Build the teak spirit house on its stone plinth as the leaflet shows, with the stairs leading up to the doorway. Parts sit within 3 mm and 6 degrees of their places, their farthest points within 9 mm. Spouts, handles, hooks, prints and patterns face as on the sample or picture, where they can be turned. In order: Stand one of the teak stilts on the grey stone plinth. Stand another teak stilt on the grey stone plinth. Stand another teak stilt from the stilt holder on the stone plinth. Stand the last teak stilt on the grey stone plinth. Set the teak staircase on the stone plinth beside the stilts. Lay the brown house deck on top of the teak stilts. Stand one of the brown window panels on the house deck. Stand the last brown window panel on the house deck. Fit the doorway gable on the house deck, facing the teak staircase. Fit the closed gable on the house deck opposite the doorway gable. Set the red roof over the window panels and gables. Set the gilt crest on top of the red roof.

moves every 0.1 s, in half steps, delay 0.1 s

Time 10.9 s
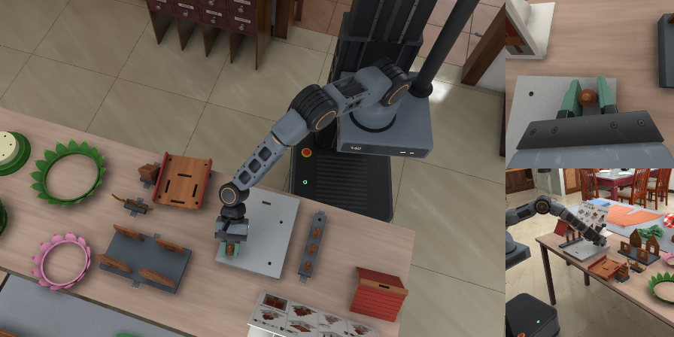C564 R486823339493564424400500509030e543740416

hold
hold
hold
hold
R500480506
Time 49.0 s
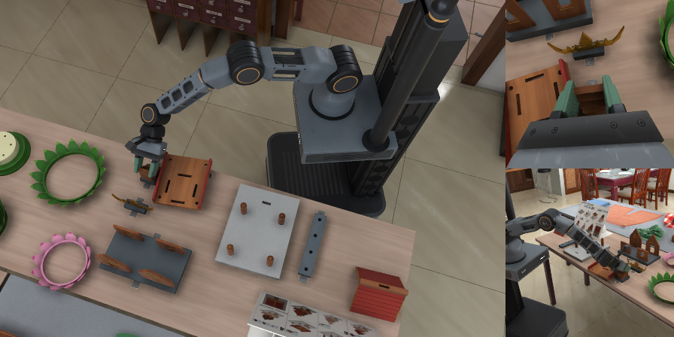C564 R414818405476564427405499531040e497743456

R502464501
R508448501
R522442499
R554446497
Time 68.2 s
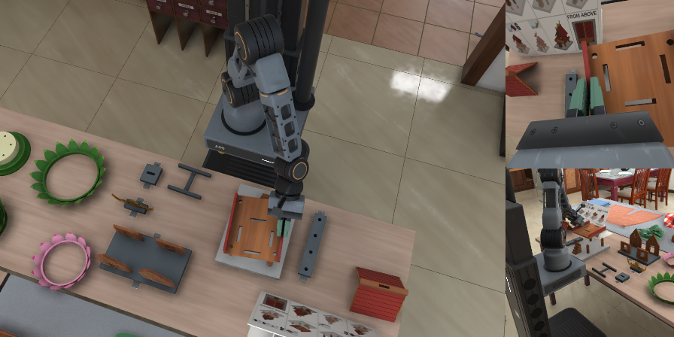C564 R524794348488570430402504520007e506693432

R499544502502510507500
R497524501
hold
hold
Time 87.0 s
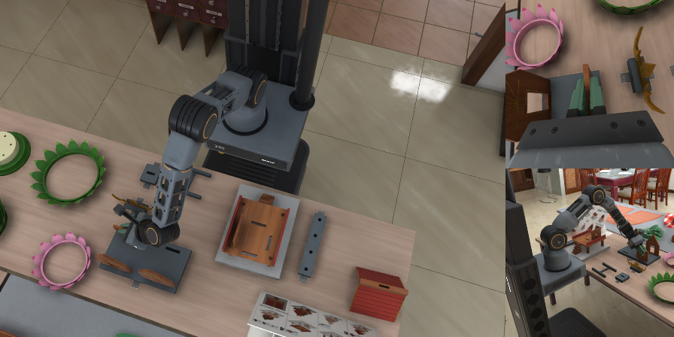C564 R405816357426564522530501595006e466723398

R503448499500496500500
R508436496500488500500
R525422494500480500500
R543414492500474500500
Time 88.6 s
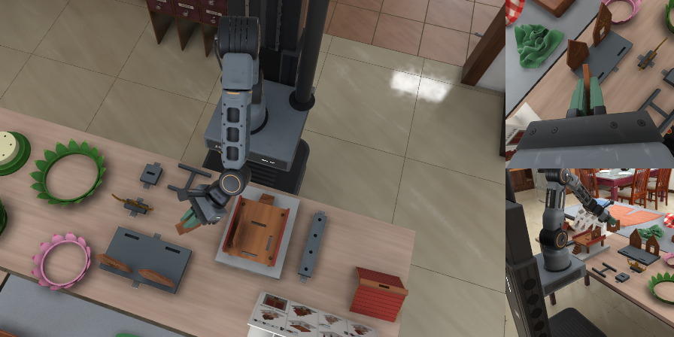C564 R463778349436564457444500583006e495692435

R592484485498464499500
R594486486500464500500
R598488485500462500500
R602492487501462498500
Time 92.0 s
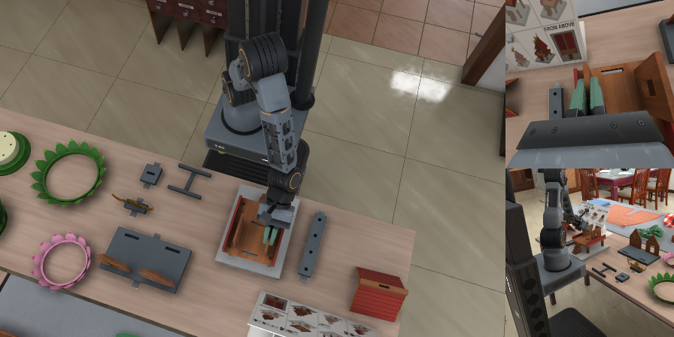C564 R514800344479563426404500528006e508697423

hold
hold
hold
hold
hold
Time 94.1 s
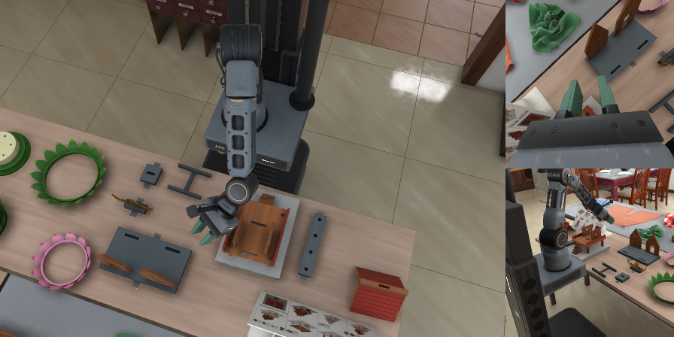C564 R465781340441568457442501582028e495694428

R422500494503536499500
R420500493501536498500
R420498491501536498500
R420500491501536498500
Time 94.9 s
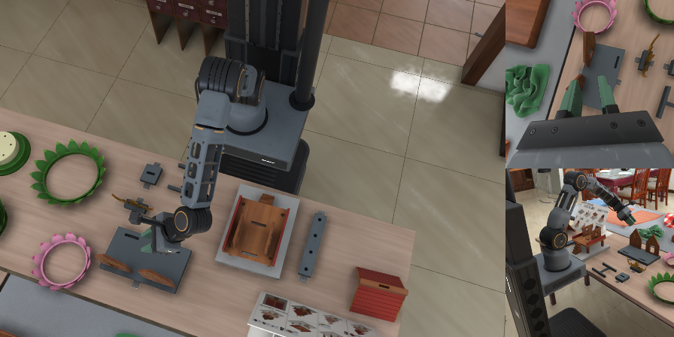C564 R428781336431572496496501600028e482706409

R408506491501534498500
R406510491499534497500
R407516489499532497500
R417524490499526497500
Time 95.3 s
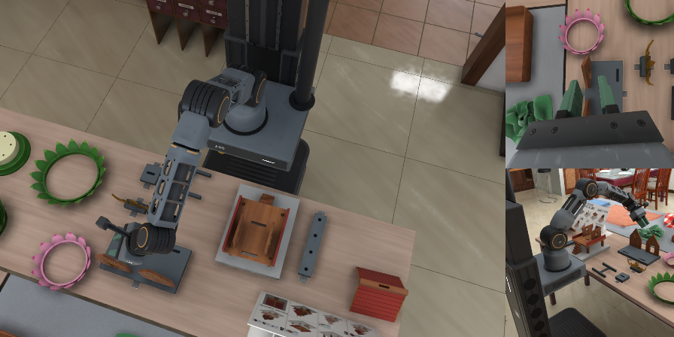C564 R408783333434574514521500598028e471718400

R443530495500518500500
R472530497499510502500
R492518497499504502500
hold
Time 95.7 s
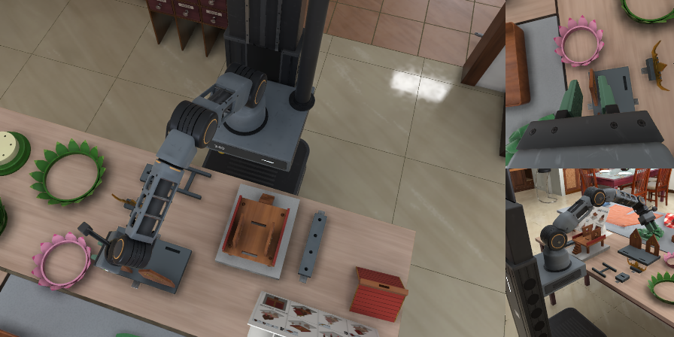C564 R400788332436574520531500595028e466727395

hold
hold
hold
R497518501
R493536502
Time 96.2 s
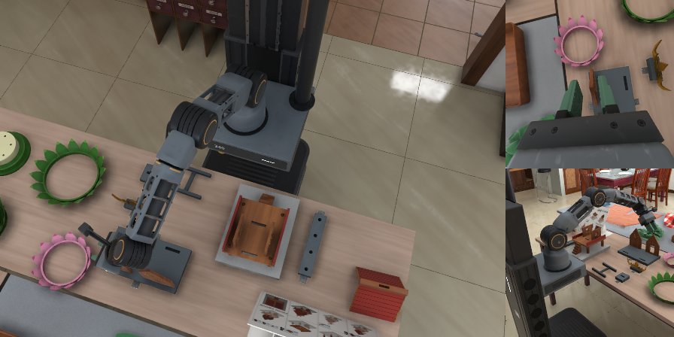C564 R400789332435574520530501595028e466727395

R489552502
R489556502498502499500
R490554503
R493544502
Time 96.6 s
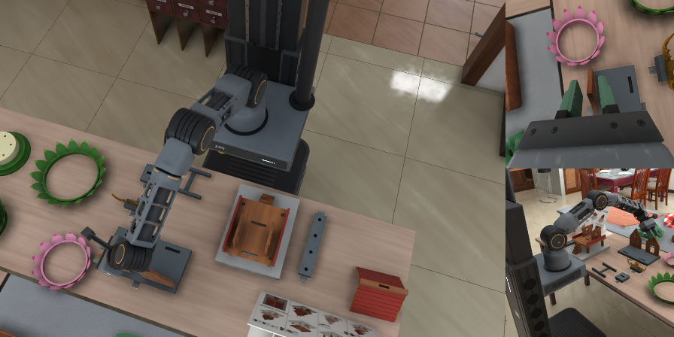C564 R398801333436574520531501595028e464733393

R495536502
R495528502
R497518503
hold
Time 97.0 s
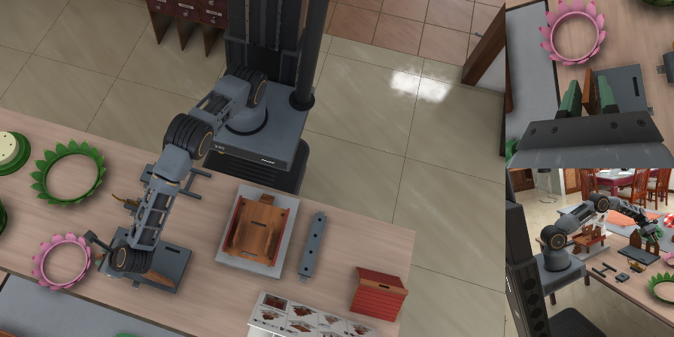C564 R397807333436574520531501595028e463736392

hold
R501500498500500500471
hold
hold
hold
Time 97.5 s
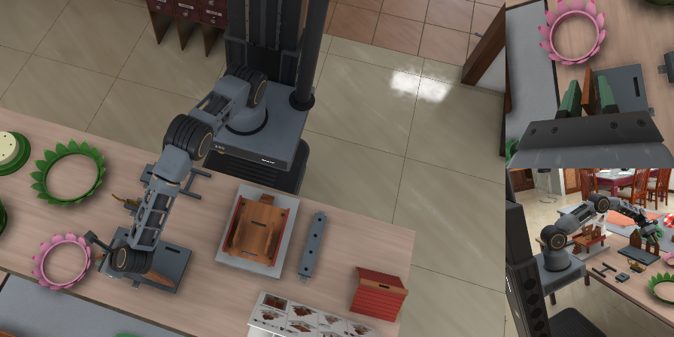C564 R397807333436574520531501595028e462736392

hold
hold
hold
hold
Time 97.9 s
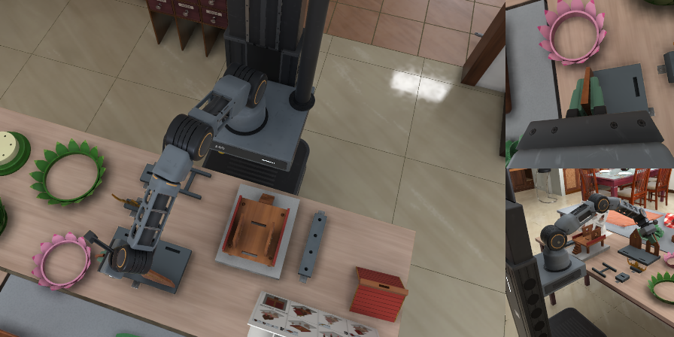C564 R397807333436574520531501595007e462736392

hold
hold
R500482500
R500464500500498500500
R501450498499490502500
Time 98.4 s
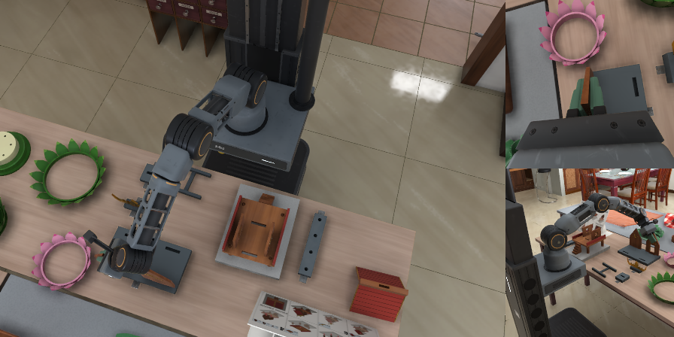C564 R397804333436574520531501595007e463734393

R504446499499482504500
R515440501498474506500
R527436503499468508500
R534444505500464506500
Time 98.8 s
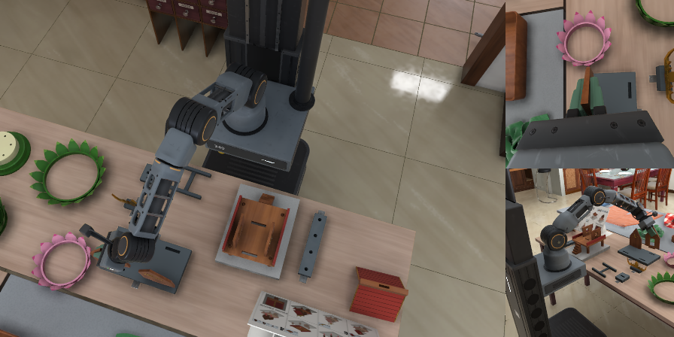C564 R400791333430571507512503599007e467721399

R538454507502464505500
R542462506503464503500
R544466507503464503500
R544472507503462503500
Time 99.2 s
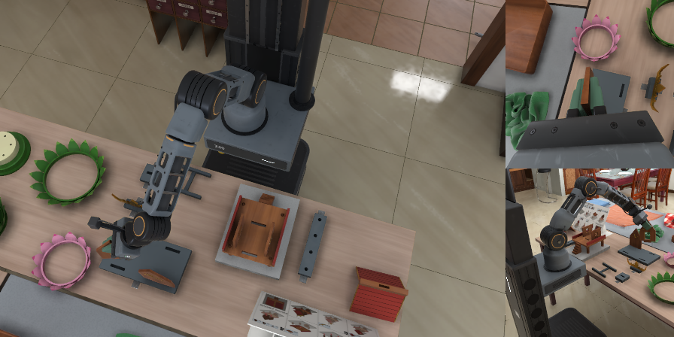C564 R407783335428569491488501599007e472711406

R546476507503462503500
R546480507501464503500
R546482507501464503500
R546484507501462503500
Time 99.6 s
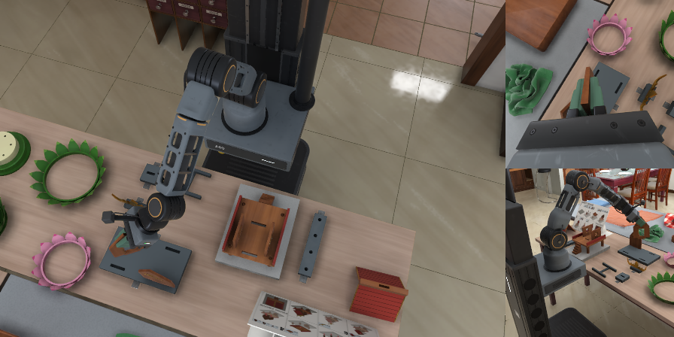C564 R419778337432567470458499591007e479700418

R548486508501462503500
R548488508502464501500
R548490508502464501500
R548490508501462503500
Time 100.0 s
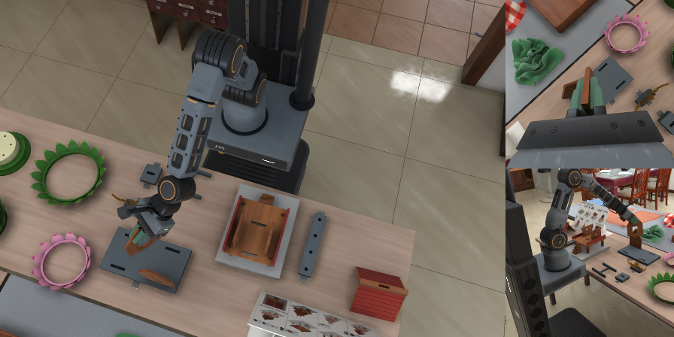C564 R428776339441567455437497578007e483696425

R547490510501462503500
R547490510500462500500
R548492508500464500500
R550492509499464502500
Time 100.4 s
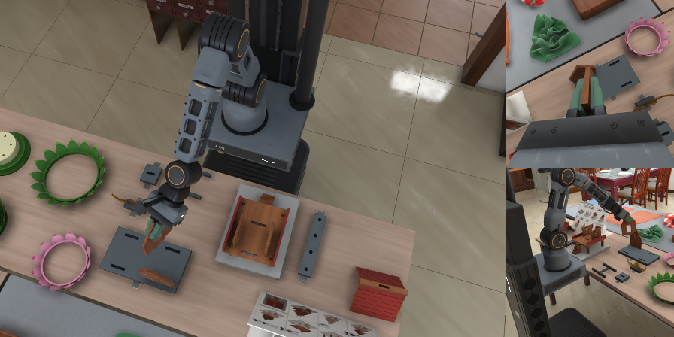C564 R440773341457566439416495554007e487692436

R550492509501462503500
R549492511502462501500
R549492511500462500500
R549492511499462502500
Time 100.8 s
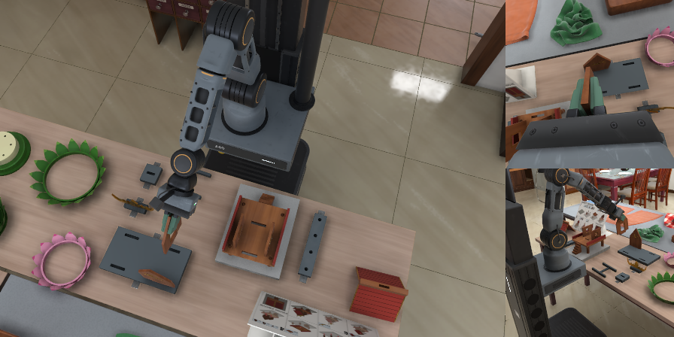C564 R451772344475566429404494528007e490690442

R549490511499464502500
R551490511501464503500
R550492513501462503500
R550492513502462501500
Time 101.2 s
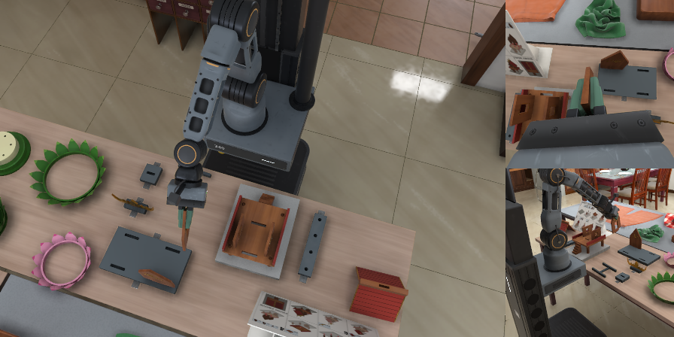C564 R460770346491566425400492505007e491690447

R550490513500462500500
R552492514502462501500
R552492514501462503500
R550492513501462503500
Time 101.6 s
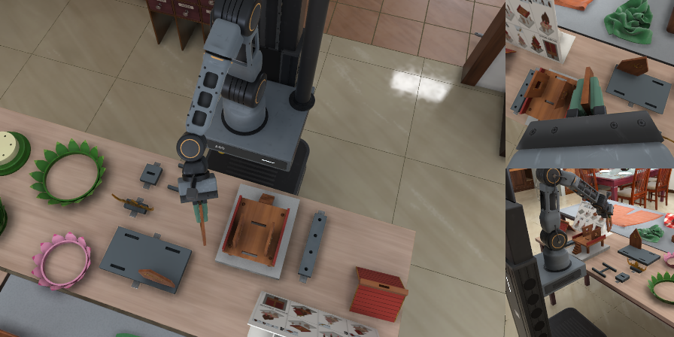C564 R473768350514567427404490473007e493689451

R550492513501462503500
R550490513502462501500
R550492515502464501500
R549494517504464501500
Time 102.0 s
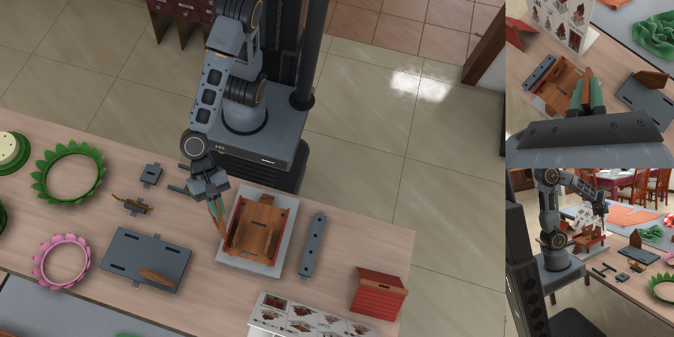C564 R482766353530568433414489450007e494689453

R551494518503462503500
R552494516504462501500
R552494516504462501500
R551496518504462501500
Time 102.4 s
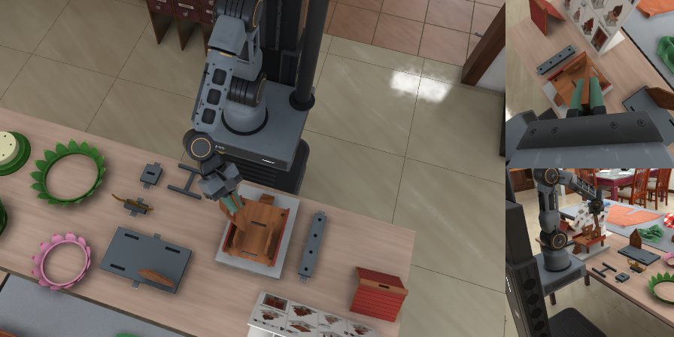C564 R493765356546570445431490428007e494689453

R551498518506462502500
R551500518506464500500
R551504518506464500500
R548510519509466499500
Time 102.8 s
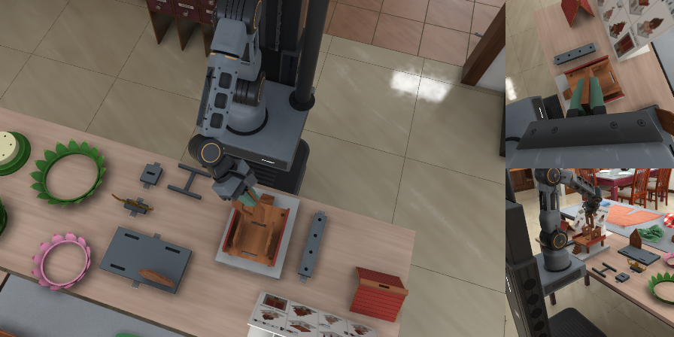C564 R506765361559573465457492410007e494689450

R541520516511468499500
R523536508509480499500
R507550498507490498500
R498558493
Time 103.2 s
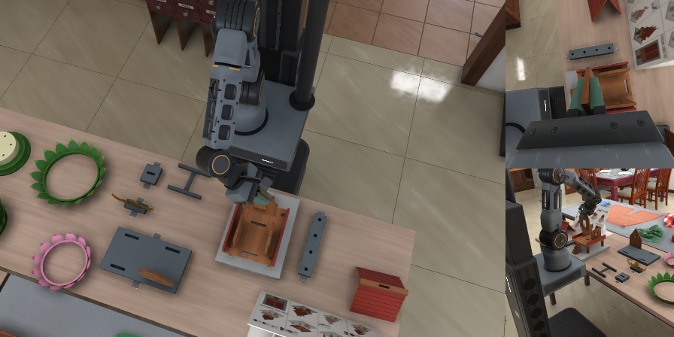C564 R511773363564574481472499404007e493690442

R496562492
R496554492
R498542495
R499524497
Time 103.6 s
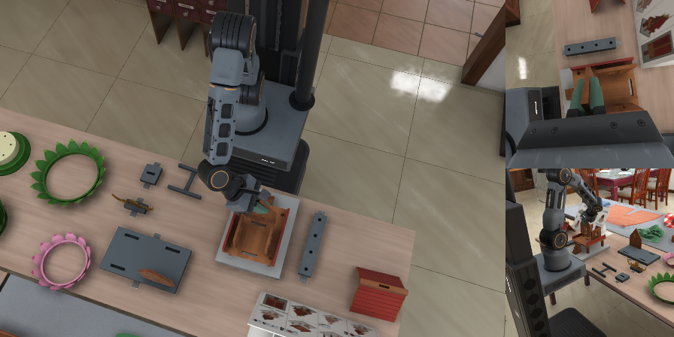C564 R511784361564574481473499404007e491692433

hold
R500500500
hold
hold
R499506497
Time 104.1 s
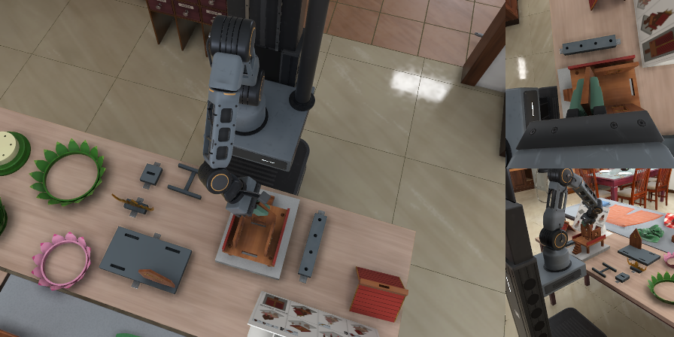C564 R511785361564574481472499404007e491693433

R498514493499500502500
R498520493
R501520498
R499520502
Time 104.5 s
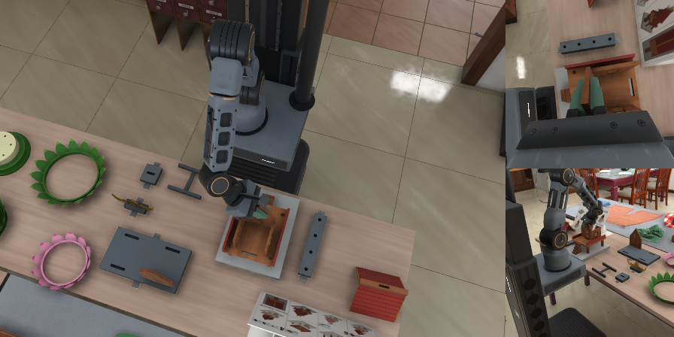C564 R511789360564575481472499404007e490693430

R499520502
R500522500
hold
hold
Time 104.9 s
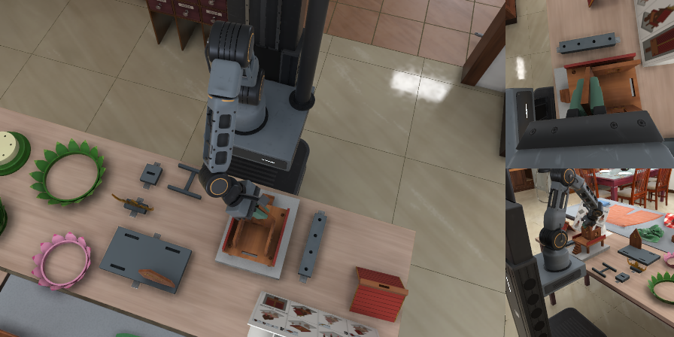C564 R511789360564574481472499404007e490694429

R502522501
R503528499
R504530499
R504532499
R504530499
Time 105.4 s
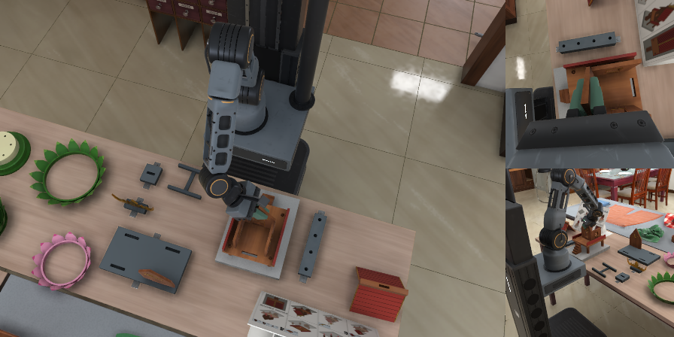C564 R511790360564574481472499404007e490694428

hold
hold
R502514501502500501517
R500506500
R499502502
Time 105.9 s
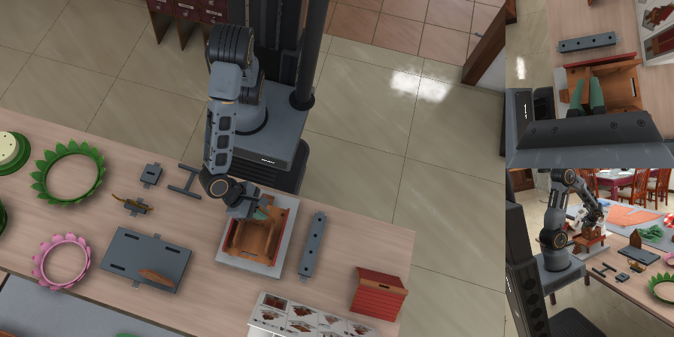C564 R511791360564574481472499404007e490694428

hold
R500498500
hold
hold
hold
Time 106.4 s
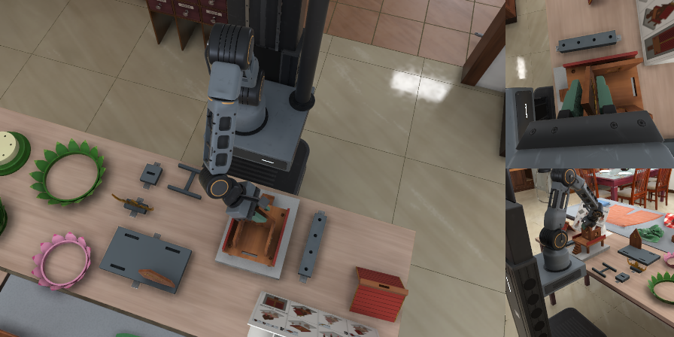C564 R510791360564575481472499404024e490694428

R497482501
R493462502
R489446502
R489438502500500500505
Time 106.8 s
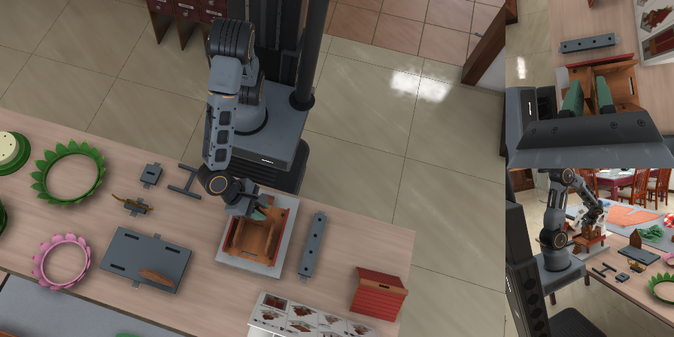C564 R509784361564575481472499404024e490692433

R485434501
R477436494
R452454479499500497500
R426472464
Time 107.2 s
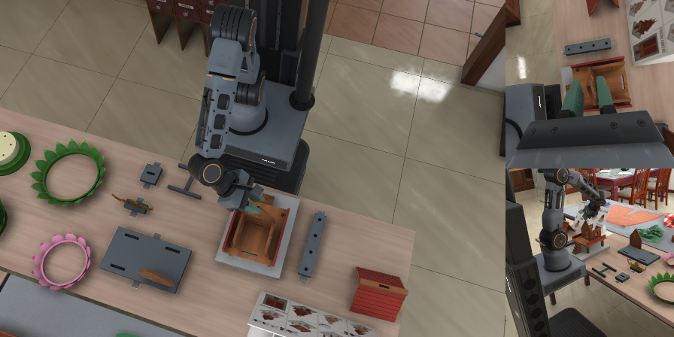C564 R503771359564574480472499404029e490691438

R412490455499500496500
R411500452499502496500
R410508454498502495500
R410512454498502495500
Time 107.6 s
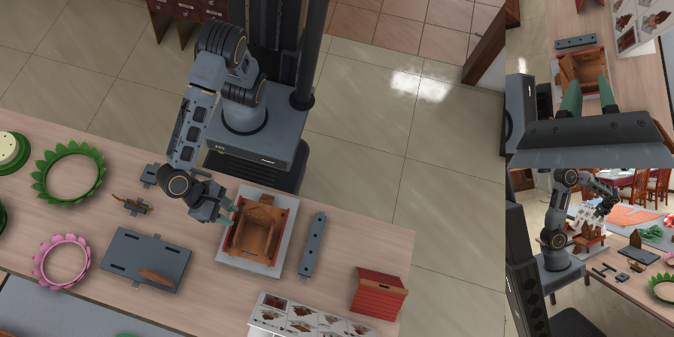C564 R487769350566573480471499404029e484694430

R412514455498502495500
R412514455498500495500
R412516455499500496500
R412518455499502496500
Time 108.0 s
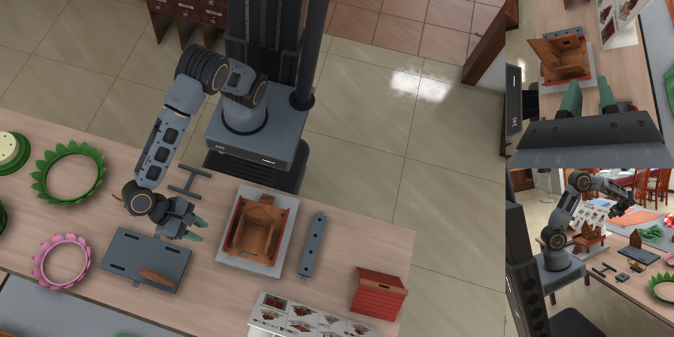C564 R467772340569569479471499404029e473702418

R412520455498502495500
R412522455498502495500
R414526455
R421530458499502497500
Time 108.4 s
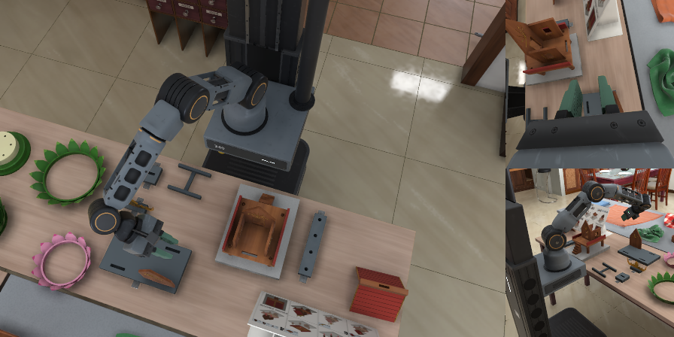C564 R448776329571567478470500404029e461716407

R430538463497502497500
R443544470497502497500
R466542482
R486536491
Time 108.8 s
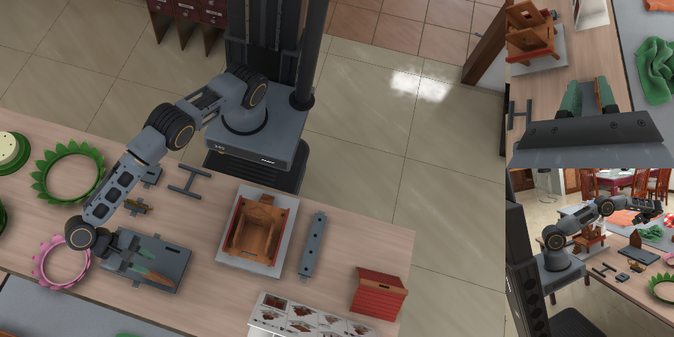C564 R434785322572565477470499405029e450736400

R497522497
hold
hold
hold
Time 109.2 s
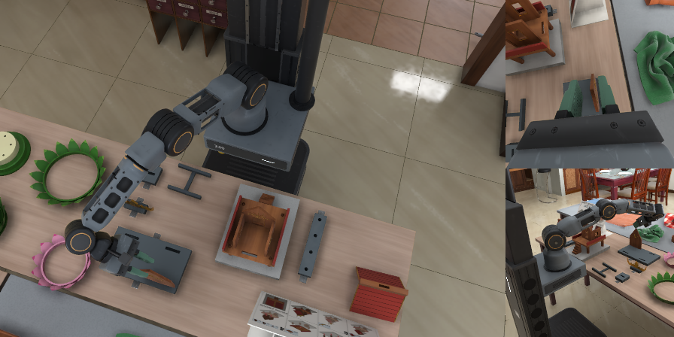C564 R433788321572565476469499405029e449741398

R503516499
R508536496501500498500
R510552495
R512558496
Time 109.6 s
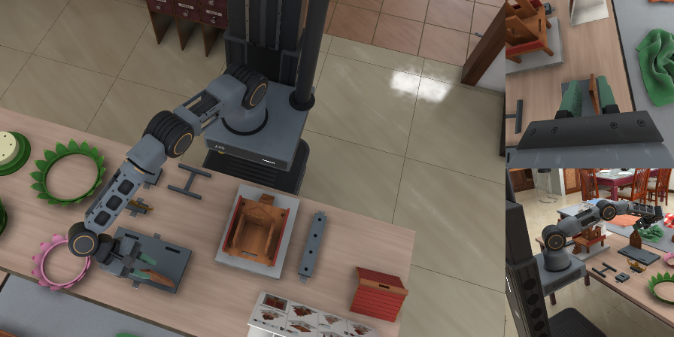C564 R435795321573565476469500405029e449744397

R512552496
R510542497
R507536498
R507530498
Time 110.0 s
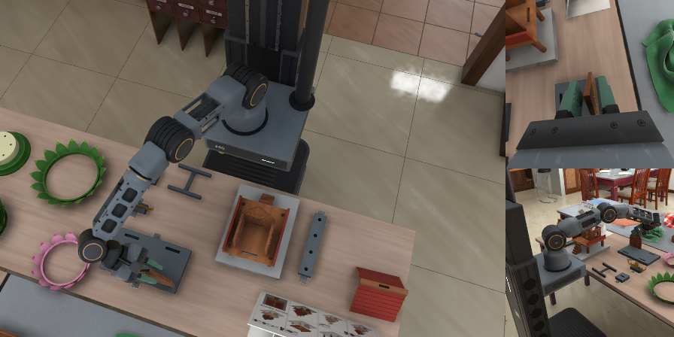C564 R437804320573564476470500405029e449746396

R505518498
hold
hold
R498500499500500500471
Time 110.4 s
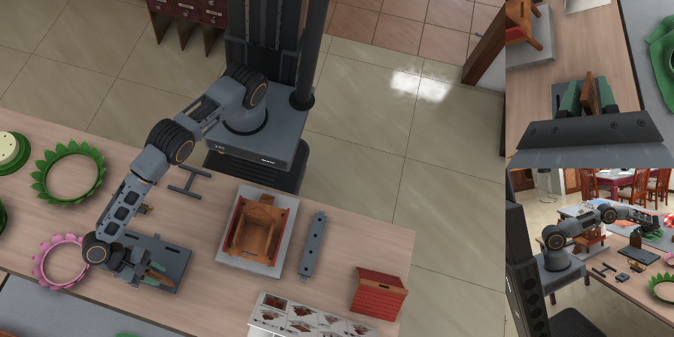C564 R437807320573565476469500405029e449748396

hold
R499500502
hold
hold
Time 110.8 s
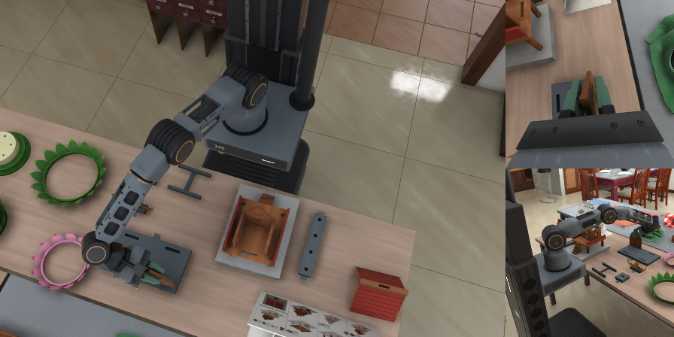C564 R437807320573565476469500405017e449748396

hold
hold
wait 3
R500484500
R500468500
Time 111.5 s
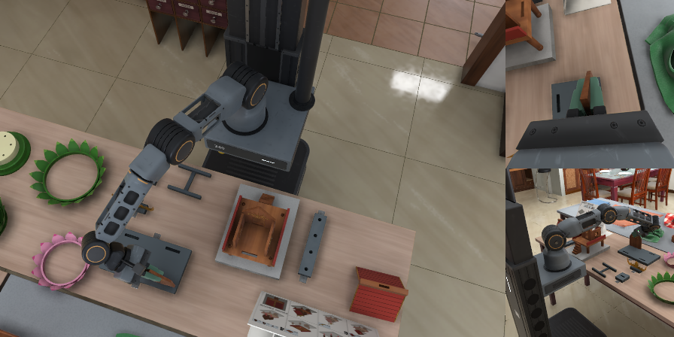C564 R437807320573565476469500405006e449748396

R504454501
R510446501
R530436504
R552430509
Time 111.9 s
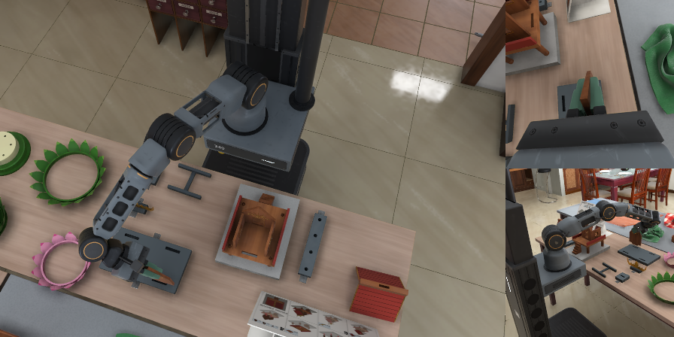C564 R439797320573565476469500405006e451738398

R571436516
R583450518500498500500
R589462518
R593468519
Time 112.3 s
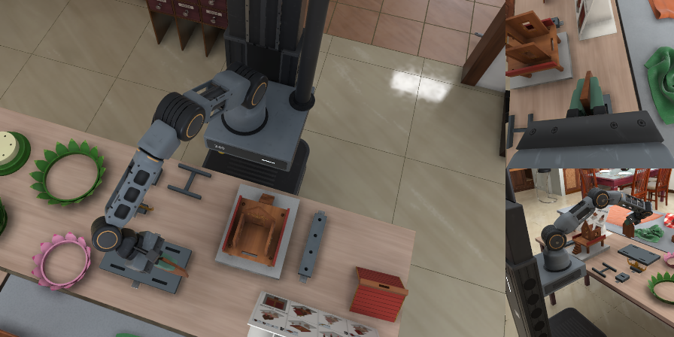C564 R455785324573565476470499405006e462720403

R595474520500498500500
R595478520
R595482520501498498500
R597484521501498498500
